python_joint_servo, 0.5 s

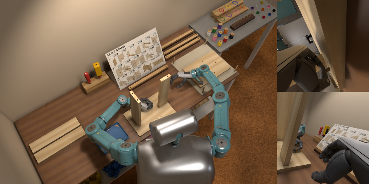R joints 97 22 -114 36 2 74 103, 616 -109 912, -28 56 -78, 36 82 45, 39, tips 16 20 124, 21 73 125, 4 74 126. L joints 61 44 -65 91 131 -48 -157, 535 66 854, 60 -70 -38, 77 64 2, 0, tips 17 -37 107, 19 -54 108, 7 -46 62. Torso joints 226. Base. Camera -297 182 2397, 51 -2 -86, -7 -100 -2
right.servo_j([1.692, 0.392, -1.983, 0.629, 0.027, 1.285, 1.806])
right.gripper.move(0.039)
right.move_thumb(0.016, 0.020, 0.124)
right.move_index(0.021, 0.073, 0.125)
right.move_middle(0.004, 0.074, 0.126)
left.servo_j([1.064, 0.766, -1.134, 1.588, 2.288, -0.835, -2.733])
left.gripper.move(0.000)
left.move_thumb(0.017, -0.037, 0.107)
left.move_index(0.019, -0.054, 0.108)
left.move_middle(0.007, -0.046, 0.062)
torso.move(0.226)
base.move(0.000, 0.000, 0.000)

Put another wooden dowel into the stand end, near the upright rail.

right.move_thumb(0.015, 0.020, 0.124)
right.move_index(0.021, 0.074, 0.126)
left.servo_j([1.065, 0.758, -1.139, 1.575, 2.283, -0.842, -2.729])
left.gripper.move(0.002)
left.move_thumb(0.017, -0.033, 0.107)
left.move_index(0.018, -0.056, 0.108)
